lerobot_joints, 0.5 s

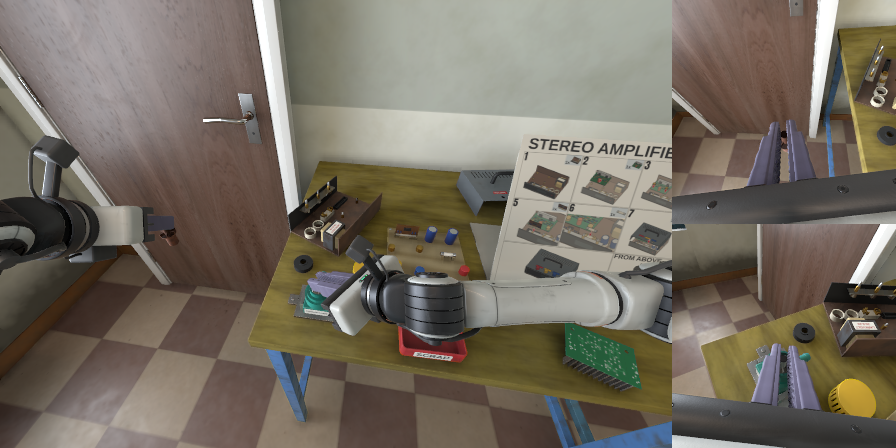R joints 53 46 -80 133 -162 63 58, 451 -41 884, 65 44 -62, 57 -82 1, 10. L joints 41 49 -33 125 -141 82 40, 558 228 990, 74 -12 -66, -16 -99 0, 9. Torso joints 343. Base. Head -11 43. Camera 150 -16 1317, 72 -14 -68, -19 -98 0
{"right_j1.pos": 53.3, "right_j2.pos": 46.1, "right_j3.pos": -80.3, "right_j4.pos": 133.2, "right_j5.pos": -162.3, "right_j6.pos": 62.5, "right_j7.pos": 58.3, "right_grip.pos": 8, "left_j1.pos": 41.5, "left_j2.pos": 49.1, "left_j3.pos": -32.9, "left_j4.pos": 124.8, "left_j5.pos": -140.8, "left_j6.pos": 82.2, "left_j7.pos": 39.9, "left_grip.pos": 7, "t1.pos": 342.7, "forward.pos": 0.0, "left.pos": 0.0, "turn_left.pos": 0.0, "pan.pos": -11.0, "tilt.pos": 43.1}

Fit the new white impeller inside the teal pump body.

{"right_j1.pos": 54.7, "right_j2.pos": 46.2, "right_j3.pos": -81.3, "right_j4.pos": 133.0, "right_j5.pos": -160.7, "right_j6.pos": 62.4, "right_j7.pos": 58.6, "right_grip.pos": 0, "left_j1.pos": 41.5, "left_j2.pos": 49.0, "left_j3.pos": -33.0, "left_j4.pos": 124.8, "left_j5.pos": -140.8, "left_j6.pos": 82.2, "left_j7.pos": 39.9, "left_grip.pos": 0, "t1.pos": 342.9, "forward.pos": 0.0, "left.pos": 0.1, "turn_left.pos": 0.0, "pan.pos": -11.0, "tilt.pos": 43.1}
